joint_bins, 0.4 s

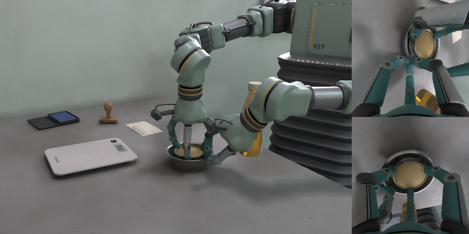R joints 77 24 -80 61 -141 118 -32, 595 -215 792, -13 -6 -99, -87 -47 14, 68, tips 0 -43 146, 35 21 147, -36 21 147. L joints 67 -1 -67 48 -112 76 -77, 595 -149 786, -3 -64 -76, -3 -76 64, 3, tips 0 11 147, 7 -5 146, -6 -5 147. Torso joints 295. Camera 1297 238 1152, -77 -55 -31, -58 81 2

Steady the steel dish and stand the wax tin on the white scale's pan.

140 131 124 131 132 138 123 94 128 128 128 128 128 128 128 128 128 128 128 128 128 128 128 128 0 128 128 128 128 128 128 128 128 128 128
